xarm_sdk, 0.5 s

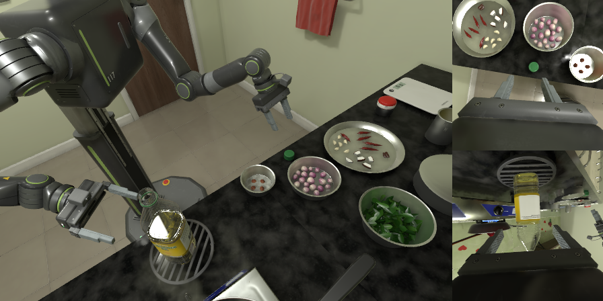R 282 -410 176, 95 -2 -31, 1 100 -3, 106. L 636 11 132, 39 -18 -90, -64 -76 -13, 58. Camera 643 -629 664, -22 66 -72, 97 20 -12
right.set_servo_cartesian([282.3, -409.9, 175.6, -175.1, 71.7, -175.7])
right.set_gripper_position(819)
left.set_servo_cartesian([635.7, 10.8, 132.4, -171.9, -24.0, -43.7])
left.set_gripper_position(449)

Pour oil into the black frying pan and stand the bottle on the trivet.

finish()
